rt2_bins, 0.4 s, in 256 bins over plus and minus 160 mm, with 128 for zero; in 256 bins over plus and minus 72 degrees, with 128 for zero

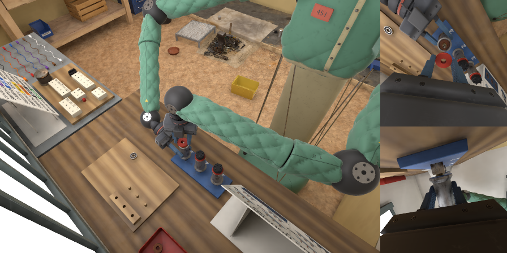R 674 -261 71, 7 96 -26, -100 7 0, 37. L 691 -248 181, 3 0 -100, -48 88 -2, 39. Base. Camera 1029 100 888, -45 -41 -79, -62 78 -5

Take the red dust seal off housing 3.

0 128 128 181 128 128 128 191 172 155 178 127 119 133 253 128 128 128
